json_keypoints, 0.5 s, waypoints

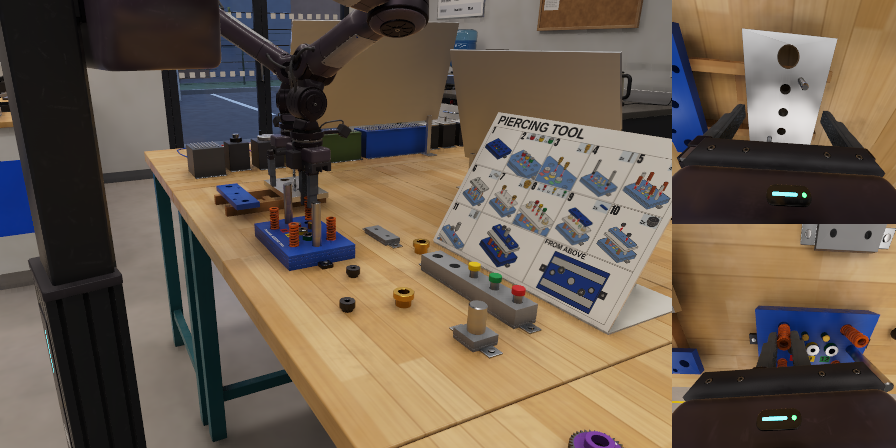R 367 29 81, 0 0 -100, -4 -100 0, 18. L 488 288 58, 0 0 -100, 99 -17 0, 110. Base. Camera -219 -888 403, 55 77 -33, 81 -58 -1
{"right": {"points": [366.5, 28.1, 200.9, 367.6, 47.8, 81.0, 366.0, 9.4, 80.8]}, "left": {"points": [488.0, 288.2, 177.6, 552.5, 276.9, 57.9, 424.4, 299.3, 57.4]}, "base": [0.0, 0.0, 0.000]}

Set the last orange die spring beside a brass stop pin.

{"right": {"points": [366.3, 28.3, 188.7, 367.3, 42.6, 68.8, 366.1, 15.2, 68.7]}, "left": {"points": [487.9, 288.2, 177.7, 552.4, 276.9, 57.9, 424.4, 299.3, 57.4]}, "base": [-0.1, 0.0, 0.000]}
